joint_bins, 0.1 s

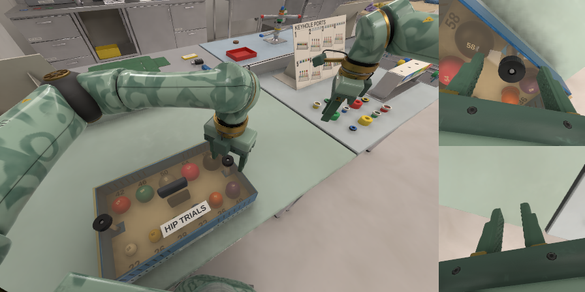R joints 119 36 -105 75 -110 107 -68, 611 -253 161, 0 -1 -100, 94 -33 0, 24. L joints 100 18 -85 107 127 -116 -75, 439 24 106, 0 0 -100, -39 -92 0, 70. Torso joints 228. Base. Camera 192 11 458, 64 9 -76, 14 -99 0

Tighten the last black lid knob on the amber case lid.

128 128 128 128 128 128 128 55 134 129 129 129 135 127 129 163 128 128 128 128
